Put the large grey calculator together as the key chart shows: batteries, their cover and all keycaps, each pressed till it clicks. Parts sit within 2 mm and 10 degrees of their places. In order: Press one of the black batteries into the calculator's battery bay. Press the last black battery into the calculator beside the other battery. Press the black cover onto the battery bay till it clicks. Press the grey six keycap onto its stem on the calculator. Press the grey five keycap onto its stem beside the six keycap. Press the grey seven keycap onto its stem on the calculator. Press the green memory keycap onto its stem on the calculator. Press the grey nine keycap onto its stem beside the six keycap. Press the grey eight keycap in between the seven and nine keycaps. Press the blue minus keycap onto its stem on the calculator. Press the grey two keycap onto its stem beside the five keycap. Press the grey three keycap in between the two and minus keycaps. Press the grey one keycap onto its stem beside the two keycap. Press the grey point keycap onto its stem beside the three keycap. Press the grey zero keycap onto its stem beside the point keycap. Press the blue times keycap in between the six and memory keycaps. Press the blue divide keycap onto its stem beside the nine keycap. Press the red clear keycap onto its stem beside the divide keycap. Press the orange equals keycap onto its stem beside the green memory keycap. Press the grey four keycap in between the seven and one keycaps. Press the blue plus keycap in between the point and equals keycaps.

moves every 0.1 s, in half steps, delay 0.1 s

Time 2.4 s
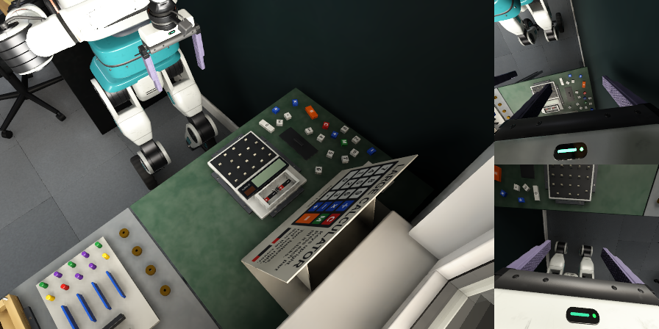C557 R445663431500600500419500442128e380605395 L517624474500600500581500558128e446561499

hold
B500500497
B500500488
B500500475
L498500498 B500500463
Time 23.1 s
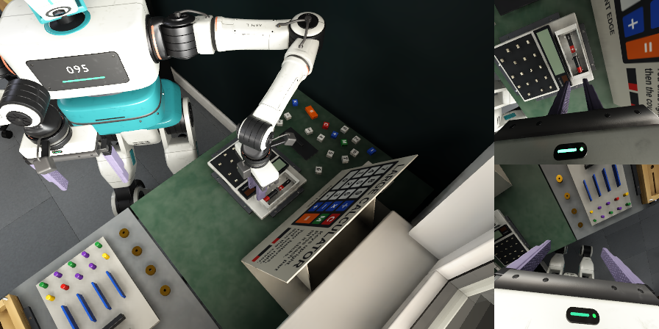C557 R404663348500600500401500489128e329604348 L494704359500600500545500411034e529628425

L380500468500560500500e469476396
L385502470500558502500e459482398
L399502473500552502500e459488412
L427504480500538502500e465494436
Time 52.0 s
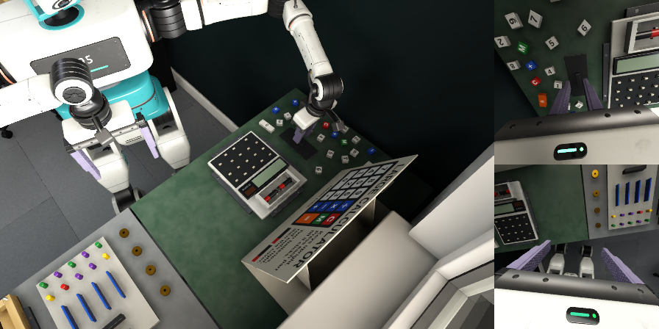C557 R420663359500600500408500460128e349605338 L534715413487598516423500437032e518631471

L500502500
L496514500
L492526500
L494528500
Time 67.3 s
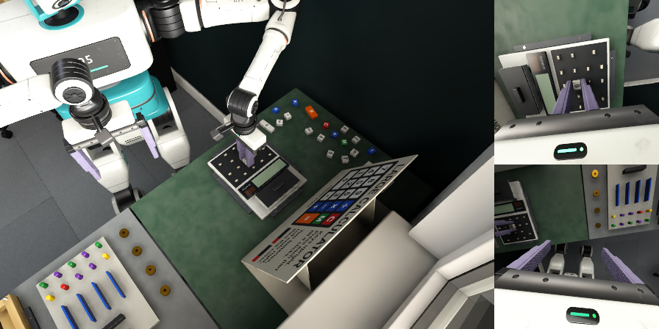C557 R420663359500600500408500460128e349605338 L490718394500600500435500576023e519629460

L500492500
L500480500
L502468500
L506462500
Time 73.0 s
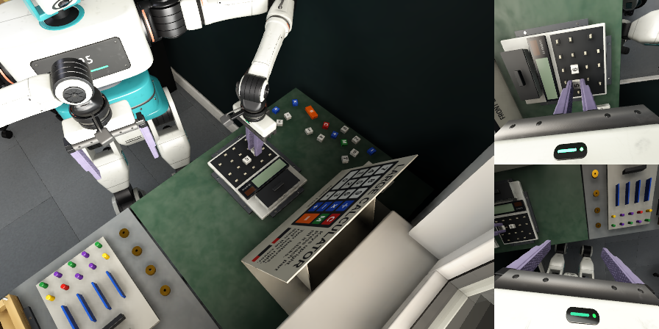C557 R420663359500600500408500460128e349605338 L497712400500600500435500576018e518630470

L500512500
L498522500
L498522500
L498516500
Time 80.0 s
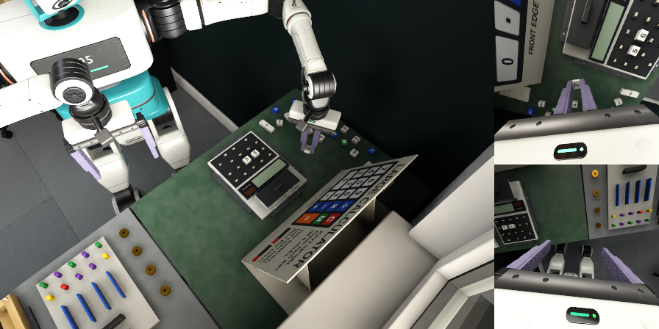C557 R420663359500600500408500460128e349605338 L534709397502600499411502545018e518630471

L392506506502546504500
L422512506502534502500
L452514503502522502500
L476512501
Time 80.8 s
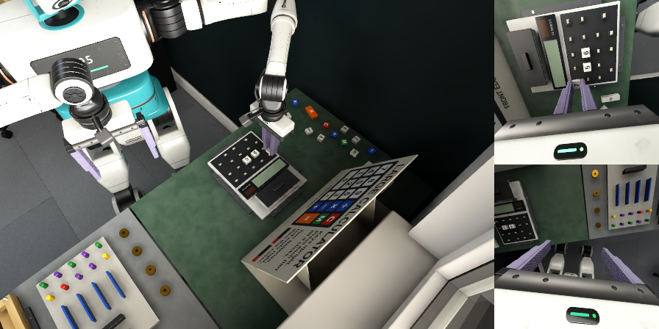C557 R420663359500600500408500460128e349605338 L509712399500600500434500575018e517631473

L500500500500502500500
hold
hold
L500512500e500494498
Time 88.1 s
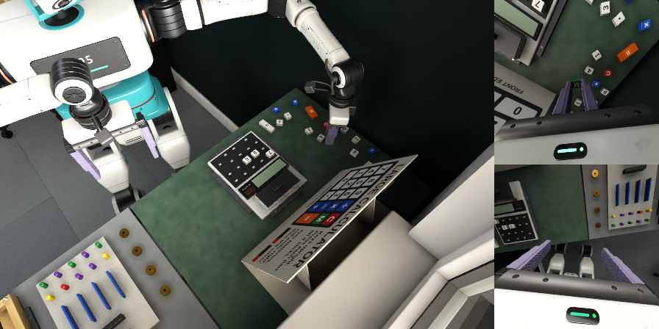C557 R420663359500600500408500460128e349604338 L552709406501600500518500598021e517630472

L384502464500530502500
L382502464502530504500e503492480
Re500500500 L382502464502532504500e506486470
L382502462500532502500
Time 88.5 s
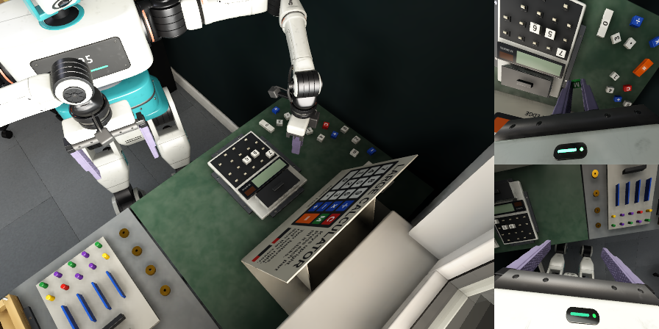C557 R420663359500600500408500460128e349604338 L526709398501600500540500592021e518630472

L384500462500530502500
L384500464500530502500
L384502464500530502500
L390504466500528502500e500486426
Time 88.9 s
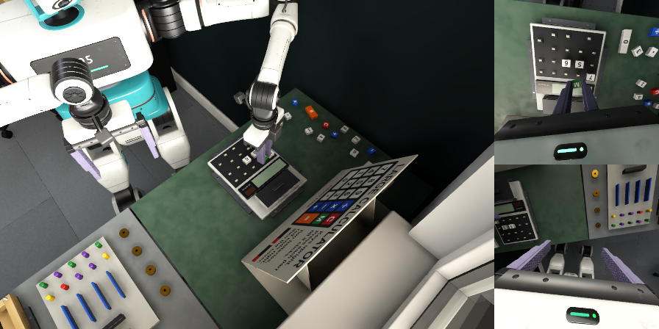C557 R420663359500600500408500460128e349604338 L500709390501600500560499580021e519628461

L404504469500526502500e496482428
L429508478500518502500
L457512488500510502500
L480510493500506502500
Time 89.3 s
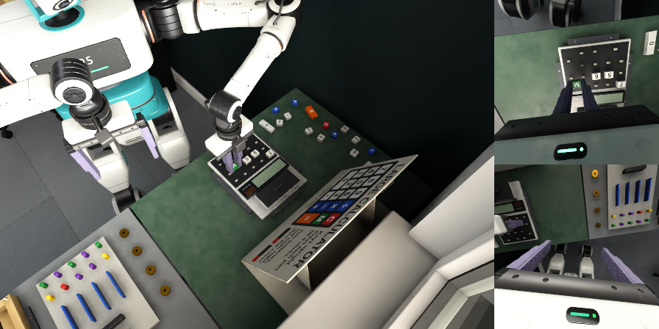C557 R420663359500600500408500460128e349605338 L479710383501600500574499567021e518625445

L494508498
hold
hold
L502500500
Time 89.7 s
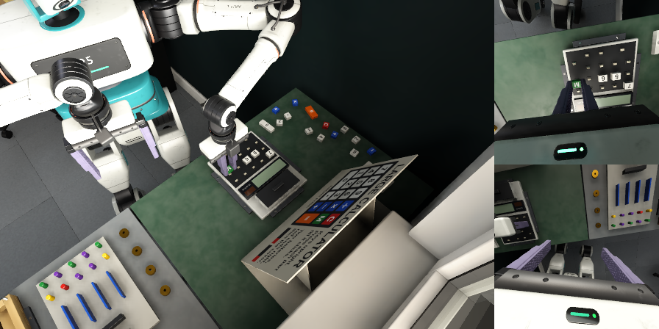C557 R420663359500600500408500460128e349605338 L477712382500600500576500565021e518625443

hold
L500502500
L500510500
L502520500
L502522500
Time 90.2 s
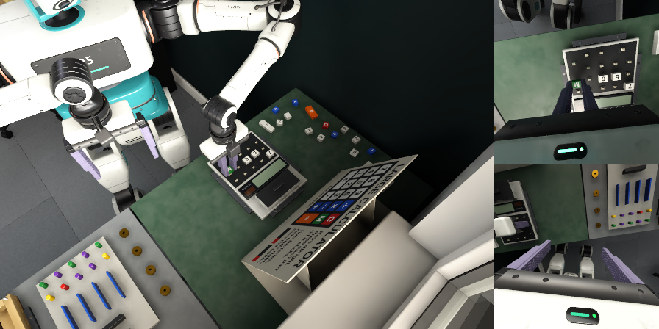C557 R420663359500600500408500460128e349605338 L477713382500600500576500565021e518626443

L500518498
L500516498498498500500
L500516500
L500520500
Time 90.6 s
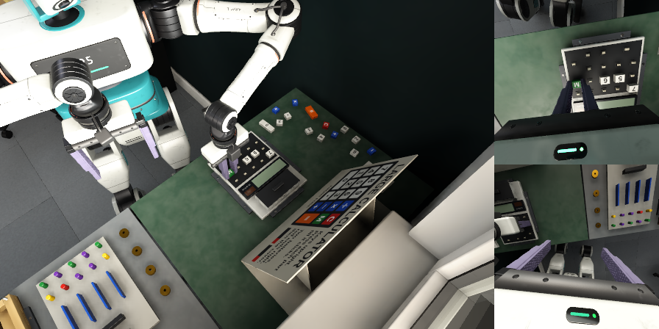C557 R420663359500600500408500460128e349605338 L477717382500600500575500566021e518627442

L500524500
L500516500
L500508500
L500506500
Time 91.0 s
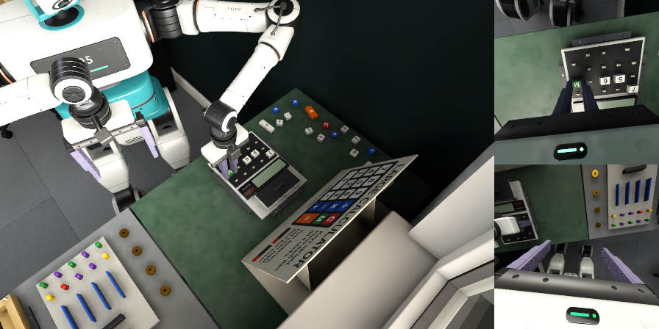C557 R420663359500600500408500460128e349605338 L477717382500600500575500566021e518628442

hold
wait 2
L500506500500500500510
L500506500500500500505
hold
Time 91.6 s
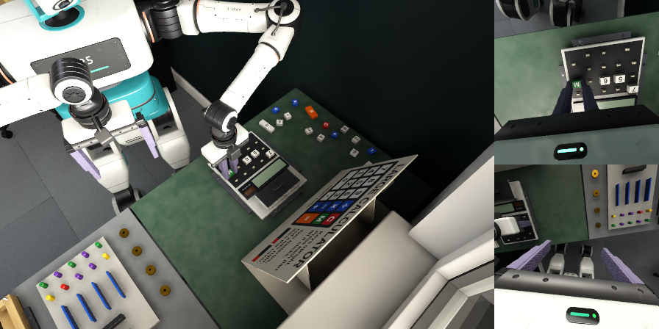C557 R420663359500600500408500460128e349605338 L477717382500600500575500566021e518628442

hold
L500500500
L500484500
L500470500
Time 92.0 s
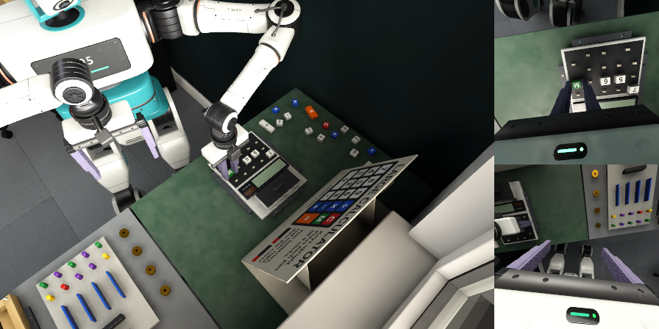C557 R420663359500600500408500460128e349605338 L477717382500600500575500566026e518628442

L504458500
L514454503500494500512
L540464506500480500500
L567480514502468500500e505494548
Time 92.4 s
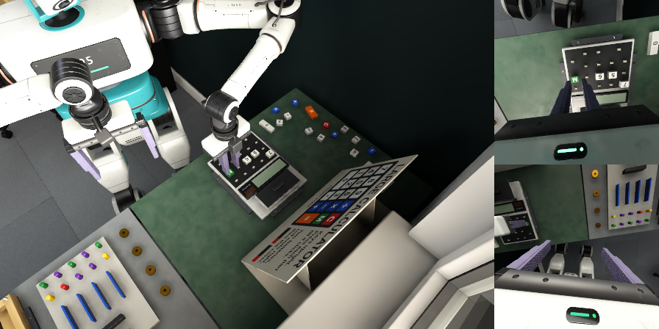C557 R420663359500600500408500460128e349605338 L479708383500600499573500569027e518625445

L599492519502454500500e505498562
L621498524500442500500
L631502525500438500500
L633502525500436500500
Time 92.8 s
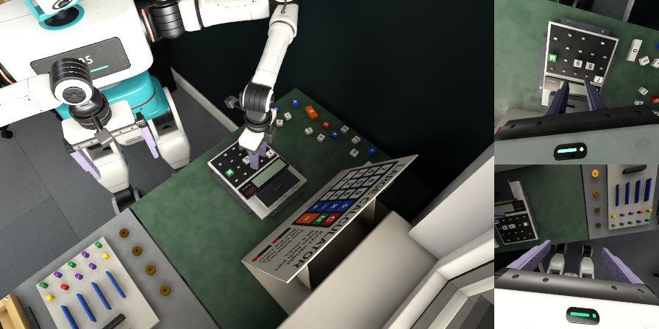C557 R420663359500600500408500460128e349604338 L506706388499600500537501593038e519627461

L633500525500436498500
L633500527502438498500
L633500525500438498500
L633500523500436498500e501498490
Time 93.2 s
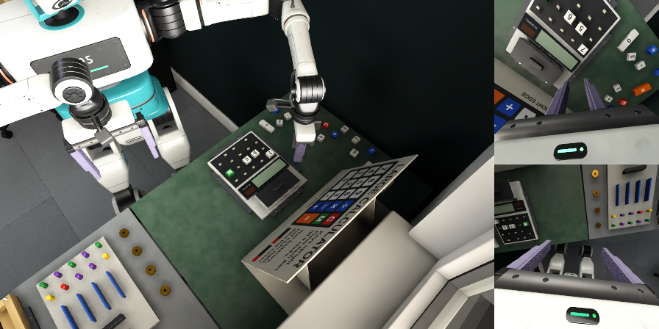C557 R420663359500600500408500460128e349604338 L536706393499600500489500599038e518629466

L633504525500436498500e503494474
L633506523500438498500e502496462
L623514523500442498500
L609522518500448496500
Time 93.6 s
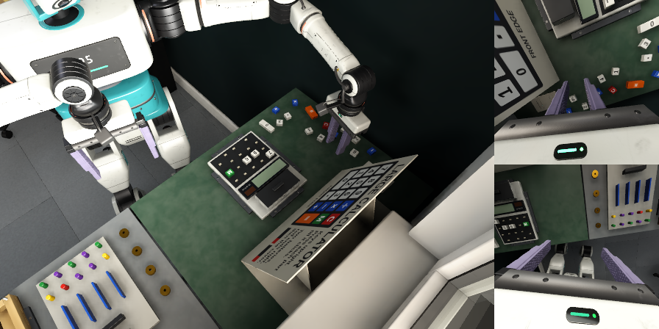C557 R420663359500600500408500460128e349604338 L564708399498600500444499583038e519628457

L581528512500462496500
L552528505500476496500
L526524501
L508518498500498498500
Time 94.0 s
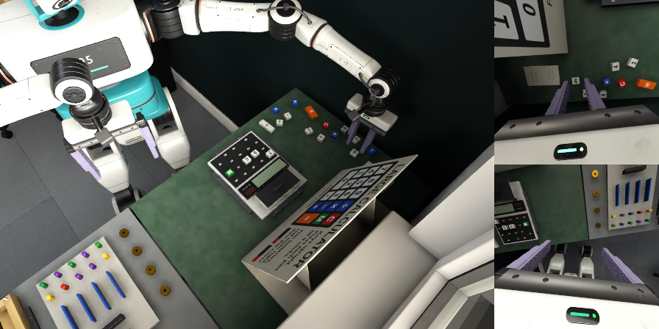C557 R420663359500600500408500460128e349604338 L576713401499600500428500570038e519631448

hold
hold
hold
hold
L502516500
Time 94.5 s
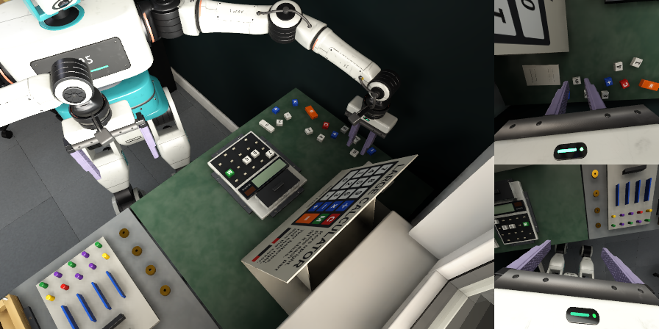C557 R420663359500600500408500460128e349604338 L577715401500600500428500570038e518633447

L502530500
L502532498
L502526498
L500518500
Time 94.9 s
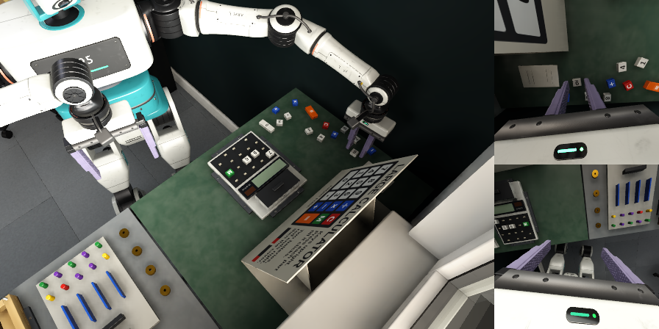C557 R420663359500600500408500460128e349604338 L577719401500600500428500570038e518635445

L500510500
hold
hold
L500500500500500500462
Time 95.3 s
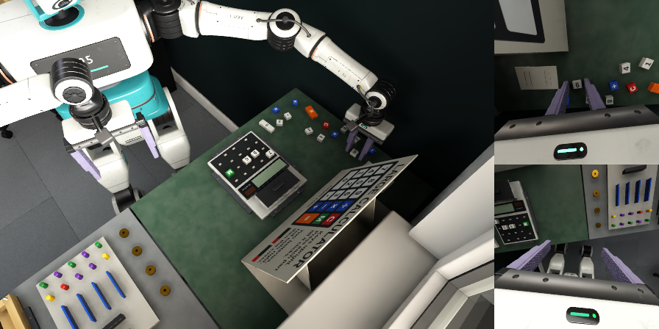C557 R420663359500600500408500460128e349604338 L577722401500600500428500570038e518636444

hold
hold
hold
hold
hold
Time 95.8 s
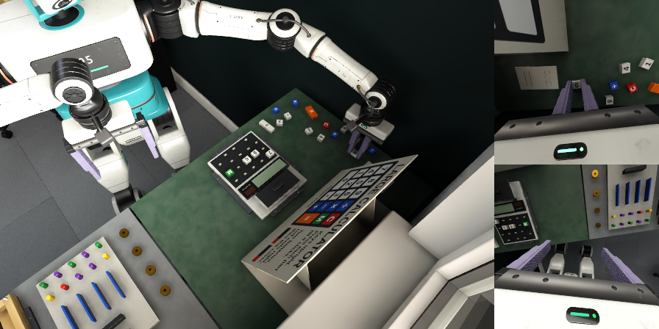C557 R420663359500600500408500460128e349604338 L577722401500600500428500570021e518636444

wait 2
L500484500
L498466500
L486450499500508500500
L468444494502520500500
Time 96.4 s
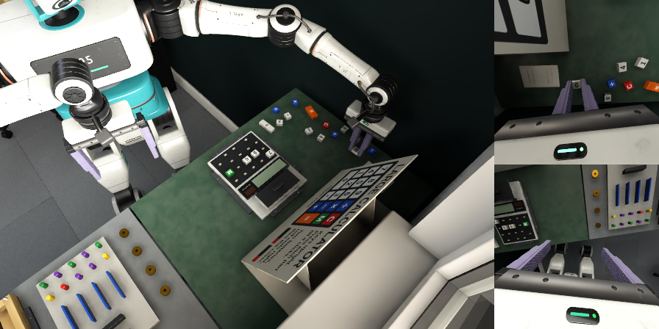C557 R420663359500600500408500460128e349604338 L577717401500600499429500570021e518635445

L440448491502534500500
L415458485500548500500
L397476483500560502500
L385492482500566502500e498494542
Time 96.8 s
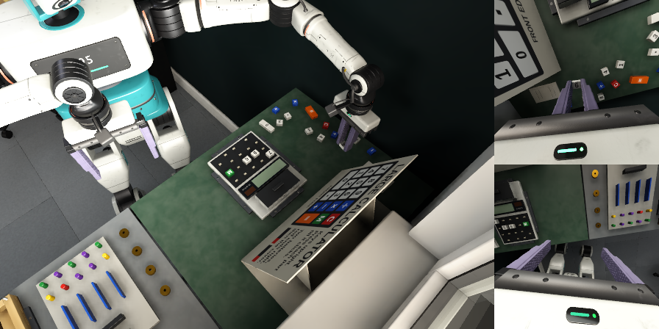C557 R420663359500600500408500460128e349604338 L559706398501600500459501591021e519628461

L381500482502568502500
L381502482502570504500
L381502480502570504500
L379502480500570502500
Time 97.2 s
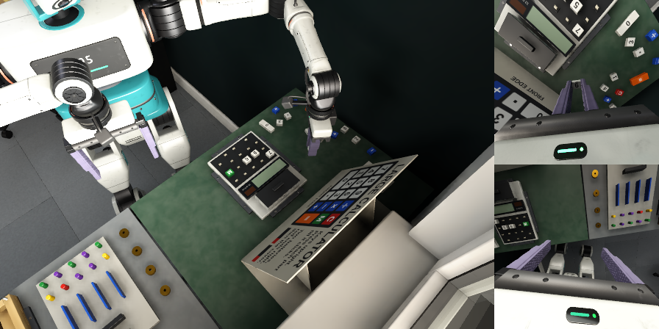C557 R420663359500600500408500460128e349604338 L536706394501600500504500600021e518628467

L379502480500570502500
L381502480502568502500e503492480
L387508480502564504500e504490468
L399514483502558504500e502490460
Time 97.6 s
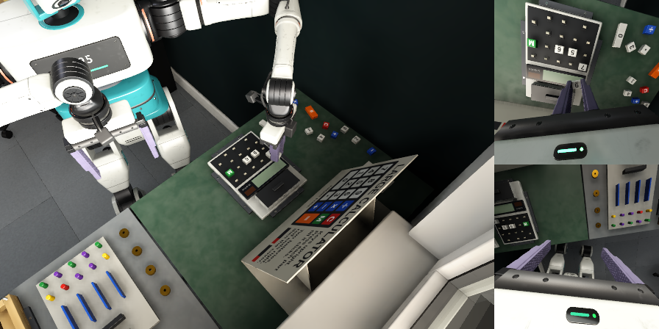C557 R420663359500600500408500460128e349604338 L510706390501600500553500585021e519628465

L425520488500544502500
L452520491500528502500
L478518497500514502500
L494512500
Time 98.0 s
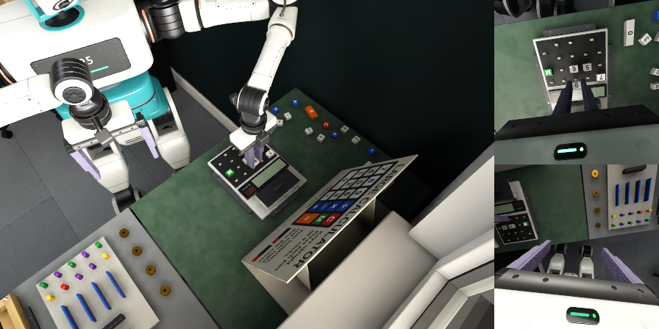C557 R420663359500600500408500460128e349605338 L496710388500600500576500566021e519627458

L500506500
hold
hold
L498510502500498500500
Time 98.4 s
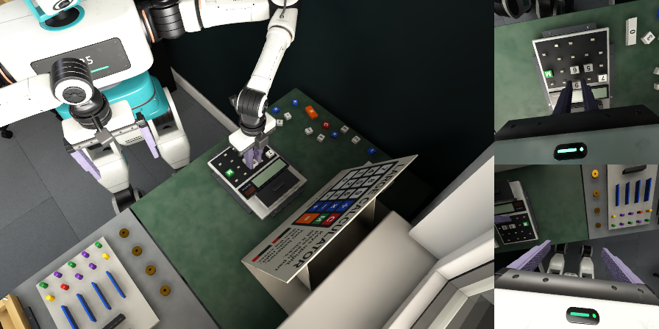C557 R420663359500600500408500460128e349604338 L495712388500600500576500565021e519627457

L498522502
L500522502
L502518500
L500516500
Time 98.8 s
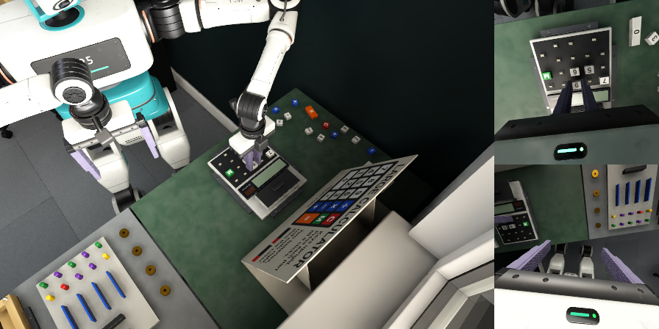C557 R420663359500600500408500460128e349605338 L495715388500600500575500566021e519628457

L500516500
L500520500
L500524500
L500516500
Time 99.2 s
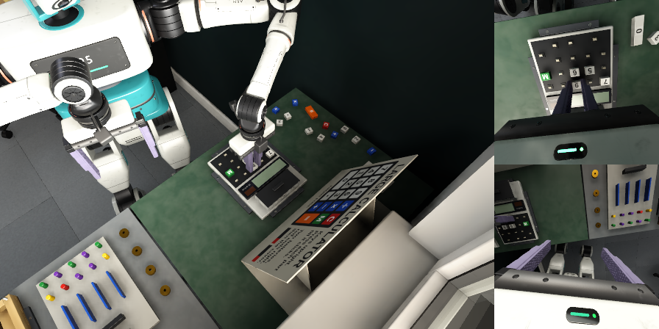C557 R420663359500600500408500460128e349604338 L495717388500600500575500566021e519629456

L500508500
L500506500
hold
hold
hold
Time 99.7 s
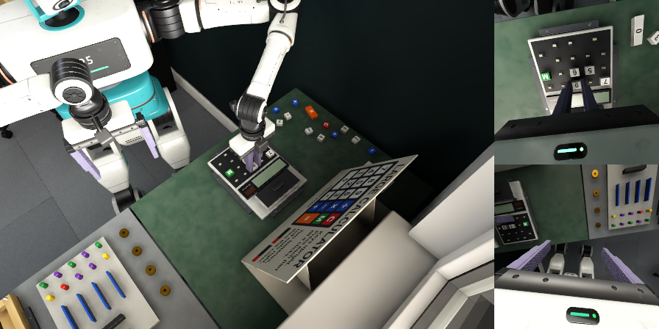C557 R420663359500600500408500460128e349605338 L495717388500600500575500566021e519629456

L500506500500500500510
L500506500500500500505
hold
L500504500
hold
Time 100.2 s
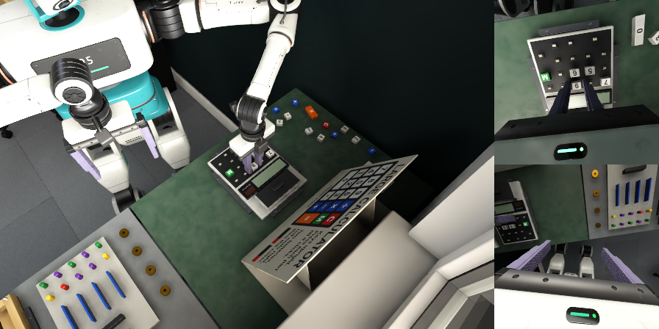C557 R420663359500600500408500460128e349605338 L495718388500600500576500566031e519629456

hold
L500498500
L500488500
L502474500
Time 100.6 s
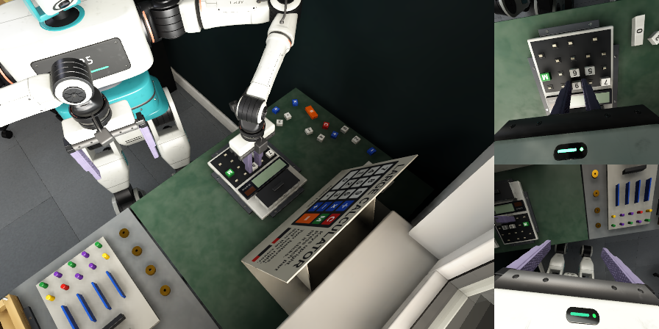C557 R420663359500600500408500460128e349604338 L495717388500600500575500566026e519629456

L504464500500498500500
L510462505500492500509
L533474516498478498500
L560490531496464496500
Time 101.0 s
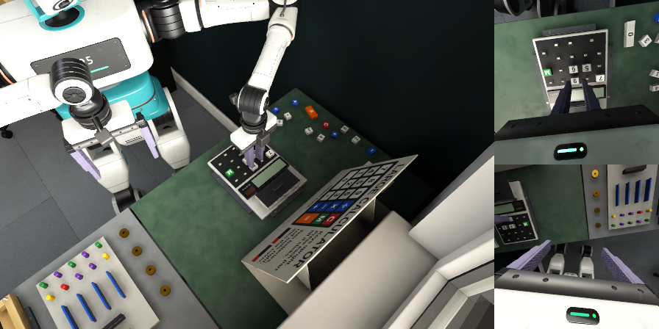C557 R420663359500600500408500460128e349604338 L497709389500600499572500569026e519627459

L592496543496448496500
L611498552496434494500
L619502558496428492500
L621502560499428490500
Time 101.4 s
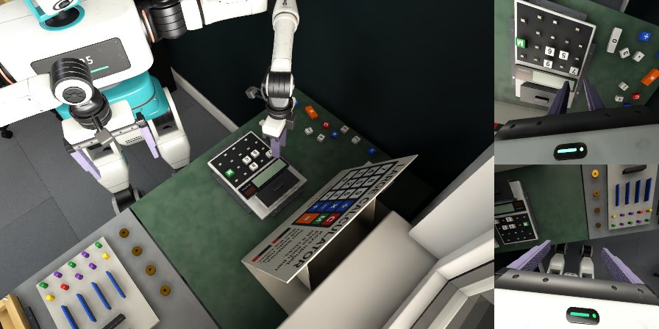C557 R420663359500600500408500460128e349605338 L518709399505600497536501593035e517630473

L621500558501428490500
L623500559501428490500
L623500559503428490500
L621502556505428490500
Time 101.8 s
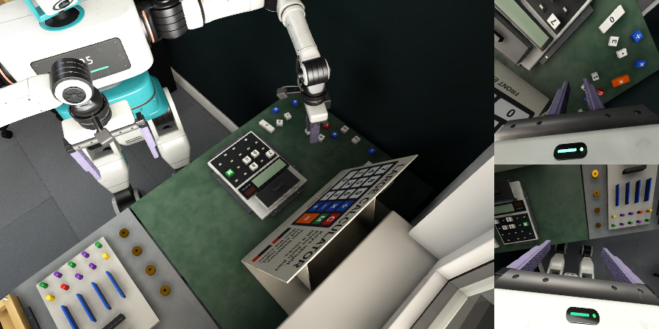C557 R420663359500600500408500460128e349605338 L546709412512599502481500598035e515632482

L613508552505434490500e507492474
L600514547505442490500e510490466
L572520536504456492500e510492466
Re500498502 L545524518502474494500e507496472
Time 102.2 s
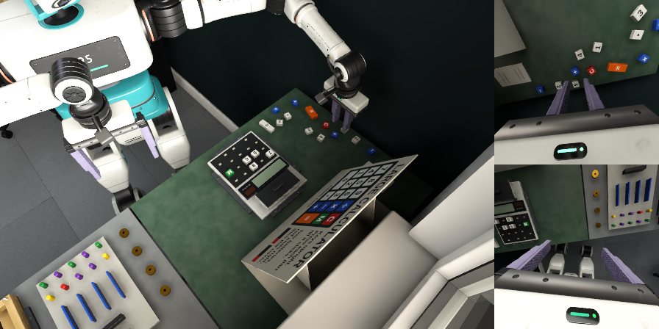C557 R420663359500600500408500460128e349604338 L569711423514598512438500578035e516631477

Re500508500 L522518507500488496500
L508510500
hold
hold
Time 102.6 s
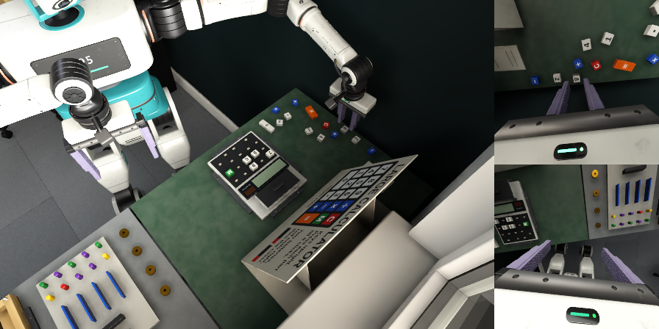C557 R420663359500600500408500460128e349605338 L573714425514598513431500572035e517631473

hold
L500514500
L500528500500498500500
L500532502
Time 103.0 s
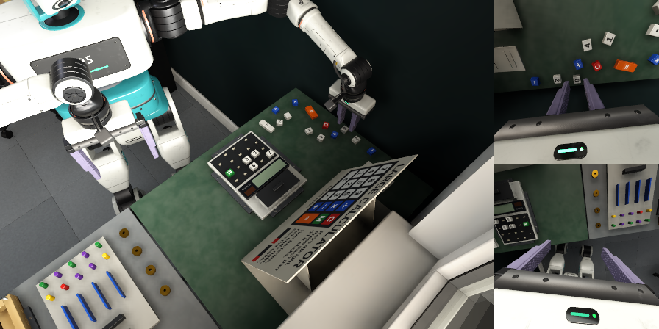C557 R420663359500600500408500460128e349605338 L573717425515598513431500572035e517631473

L502526500
L500518500
L500508498
L500504500
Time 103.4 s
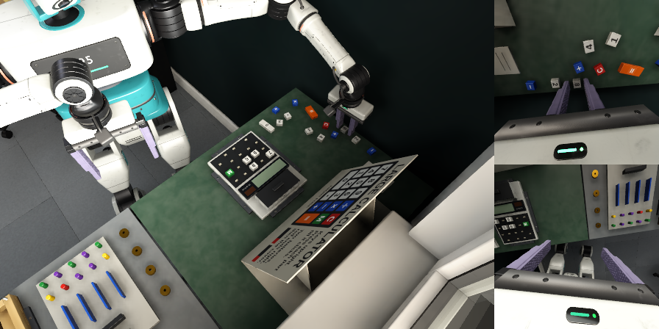C557 R420663359500600500408500460128e349605338 L573722425515598514430500572035e518632471

hold
L500500500
L500498500500500500465
hold
L500500500
